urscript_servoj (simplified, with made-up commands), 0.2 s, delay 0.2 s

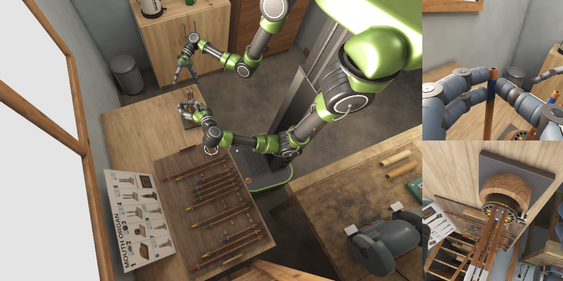R joints 49 6 92 72 -92 133, 464 -378 936, 18 66 -73, -90 -19 -39, 126, tips 0 -75 146, 12 74 147, -12 74 147. L joints -18 0 106 81 -76 27, 523 -111 1082, 61 -77 -17, -77 -63 8, 4, tips 0 10 145, 12 -11 146, -12 -11 146. Torso joints 693. Base. Camera 559 502 1911, -12 -43 -90, -96 28 0
right: servoj([0.8482, 0.1048, 1.5982, 1.2541, -1.6033, 2.3285])
right: rq_move(0)
right: set_thumb([0.000, -0.075, 0.146])
right: set_index([0.012, 0.074, 0.147])
right: set_middle([-0.012, 0.074, 0.147])
left: servoj([-0.3067, 0.0001, 1.8415, 1.4175, -1.3275, 0.4731])
left: rq_move(248)
left: set_thumb([0.000, 0.010, 0.145])
left: set_index([0.012, -0.011, 0.146])
left: set_middle([-0.012, -0.011, 0.146])
set_torso([0.693])
set_base([0.000, 0.000, 0.0000])

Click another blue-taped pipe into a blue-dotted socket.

right: servoj([0.8490, 0.1045, 1.5983, 1.2551, -1.6041, 2.3283])
left: servoj([-0.4845, 0.1406, 1.5503, 1.5645, -1.3141, 0.1151])
left: rq_move(255)
left: set_thumb([0.000, -0.003, 0.139])
left: set_index([0.012, 0.001, 0.141])
left: set_middle([-0.012, 0.001, 0.140])
set_base([0.000, 0.000, 0.0001])
